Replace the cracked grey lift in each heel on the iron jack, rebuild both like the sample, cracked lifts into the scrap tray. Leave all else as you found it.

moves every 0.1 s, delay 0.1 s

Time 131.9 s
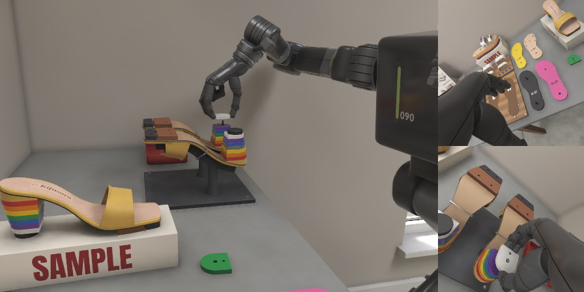C516 R503545482500600500402500478036t514520624i524571625m506571626r490543556l478542551e559513558 L569509346500600500594500533096t515512623i521394624m504394625r487393622l472396602e631501298

R500503500500496500500
R500504501
R500503501
R500503500
R500504499
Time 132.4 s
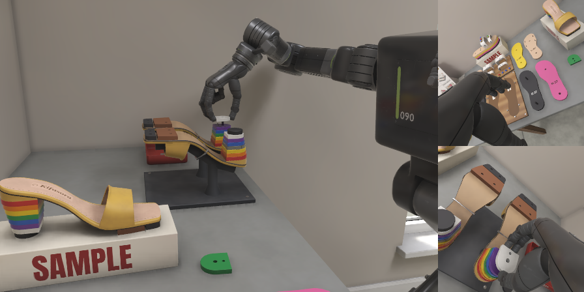C516 R503546482500600500403500475036t514520624i524571625m506571626r490543556l478542551e560513559 L569509346500600500594500533096t515512623i521394624m504394625r487393622l472396602e631501298

hold
R500501500t502512498
hold
hold
R500504500
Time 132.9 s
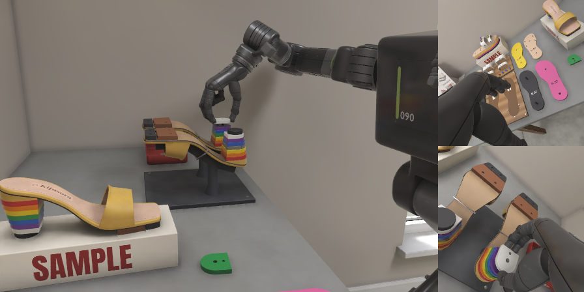C516 R503547482500600500403500475036t515520625i524571625m506570626r490543556l478542551e561513559 L569509346500600500594500533096t515512623i521394624m504394625r487393622l472396602e631501298

R500507500t500509498i500496499m500495498
R501506500t500503500i500499500m500498500
R500502500t500499500i500501500m500501500
Rt500499500i500502500m500502500
Rt500499500i500502500m500502500
Rt500498500i500503500m500503500
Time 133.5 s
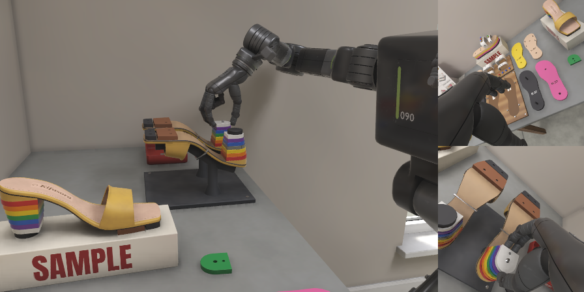C516 R503550482500600500403500475040t515518625i524573625m506572626r490543556l478542551e561514559 L569509346500600500594500533096t515512623i521394624m504394625r487393622l472396602e631501298

Rt500495500i500505500m500507500r500499501l500499501
Ri500506500m500507500r500498504l500500503
Rm500505499l500499504
Rt501500500r500499507l501497504
Rl501498504
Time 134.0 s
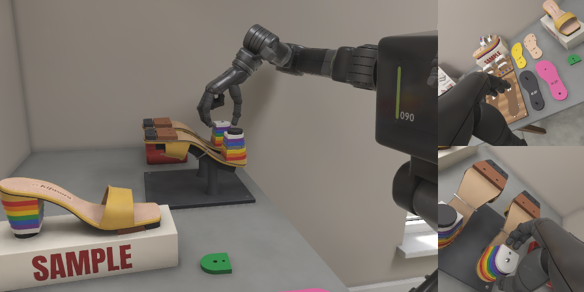C516 R503550482500600500403500475051t515513625i524579625m506580625r490541561l478540555e561514559 L569509346500600500594500533096t515512623i521394624m504394625r487393622l472396602e631501298

Rr500500504l501499504
Rr500500502l501500502
Rl500500502
Rr500500501l500500501
R500497499t500502500i500498500m500498500
R500488499500499500500t500504500
